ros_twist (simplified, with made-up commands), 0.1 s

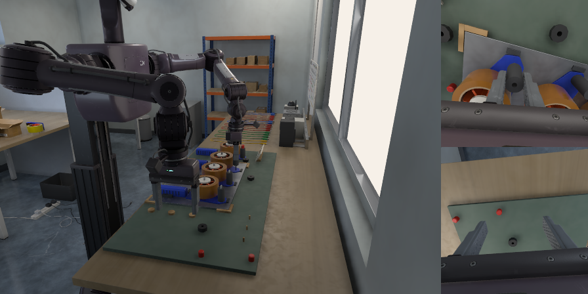R 441 -424 178, 0 0 -100, -100 0 0, 84. L 478 175 92, 0 0 -100, 17 -99 0, 25. Base. Camera 698 -1017 551, -22 92 -32, 97 23 -1

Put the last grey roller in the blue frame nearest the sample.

right_twist: {linear: {x: 0.000, y: 0.000, z: 0.000}, angular: {x: 0.00, y: 0.00, z: 0.00}}
right_gripper: {position: 0.084}
left_twist: {linear: {x: 0.000, y: 0.000, z: -0.072}, angular: {x: 0.00, y: 0.00, z: 0.00}}
left_gripper: {position: 0.000}
cmd_vel: {linear: {x: 0.000, y: 0.000}, angular: {z: 0.00}}
